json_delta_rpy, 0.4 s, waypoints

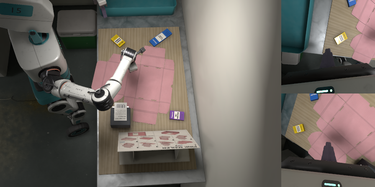R 478 -204 164, 7 21 -98, 1 -98 -21, 0. L 480 200 163, 6 -21 -98, -1 -98 21, 0. Base. Camera 201 -860 1616, 17 30 -94, 91 -41 4

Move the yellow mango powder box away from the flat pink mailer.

{"right": {"position": {"x": 0.0, "y": 1.4, "z": 0.0}, "rotation": {"roll": 0.0, "pitch": 0.0, "yaw": 0.5}}, "left": {"position": {"x": -0.6, "y": 0.6, "z": 0.4}, "rotation": {"roll": -0.1, "pitch": -0.2, "yaw": -0.2}}, "base": {"forward": 0.0, "left": 0.0, "turn_left": -9.2}}
